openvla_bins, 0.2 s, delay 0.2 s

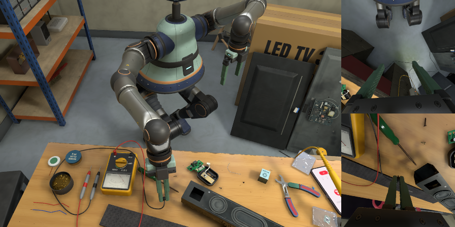R -20 253 771, 7 90 43, 98 -13 12, 7. L 244 -149 1042, 0 68 74, 76 -48 44, 80. Camera 1521, 0 -68 -74

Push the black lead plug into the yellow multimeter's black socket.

120 108 137 129 109 107 0 128 128 128 128 128 128 255
